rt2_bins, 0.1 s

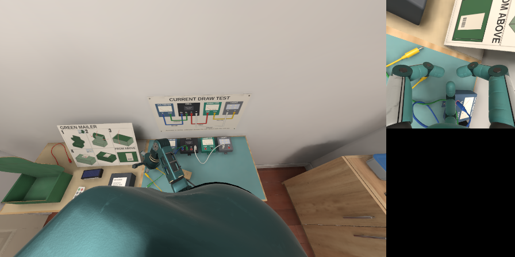R 209 433 88, 3 59 -81, 89 35 29, 25, tips 0 -21 136, 18 10 137, -18 11 136. Base. Head 31 54. Camera 92 38 847, 50 30 -81, 52 -85 0

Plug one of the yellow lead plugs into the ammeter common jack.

0 126 122 117 126 128 132 211 128 128 128 128 128 128 128 128 128 128 128 128 128 128
